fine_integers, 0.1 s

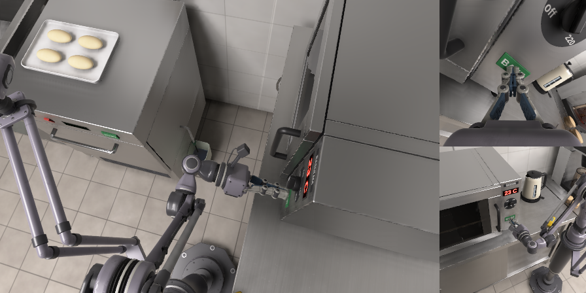R 409 113 1039, 69 -70 -17, -46 -62 64, 0. Camera 244 62 1765, 12 31 -94, 87 -50 -5
40855,11259,103874,19012,-809,11770,0

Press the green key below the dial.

40556,11600,104074,19044,-841,11700,0
